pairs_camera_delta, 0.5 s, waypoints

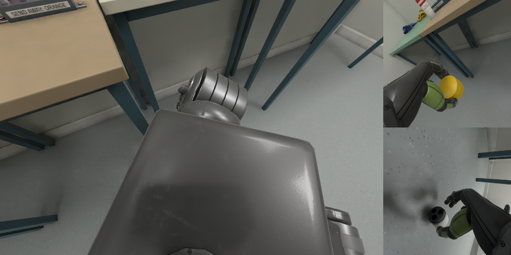R 113 142 951, 50 74 46, 46 -67 58, 60, tips 15 11 125, 23 86 126, 6 86 125, -10 40 65, -21 39 59. L -451 354 48, -10 43 90, 91 41 -10, 50, tips 16 -14 124, 23 -79 125, 7 -78 125, -10 -43 56, -22 -42 51. Base. Head -75 62. Camera 959, 0 -47 -88

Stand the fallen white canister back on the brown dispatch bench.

R: position x=+13 y=+22 z=+15 rotation rx=-0.4 ry=-0.3 rz=-0.4 grip=+1 thumb thumb_x=+0 thumb_y=-2 thumb_z=+0 index index_x=+0 index_y=-1 index_z=+0 middle middle_x=+0 middle_y=-1 middle_z=+0 ring ring_x=+0 ring_y=+0 ring_z=+0 little little_x=+0 little_y=+0 little_z=+0 | L: position x=+0 y=+0 z=+0 rotation rx=+0.0 ry=+0.1 rz=+0.0 grip=-14 thumb thumb_x=+1 thumb_y=-18 thumb_z=-2 index index_x=-1 index_y=+9 index_z=-1 middle middle_x=+0 middle_y=+8 middle_z=-2 ring ring_x=+0 ring_y=+0 ring_z=+0 little little_x=+1 little_y=+0 little_z=+0 | base forward=+0 left=+0 turn_left=+0.0
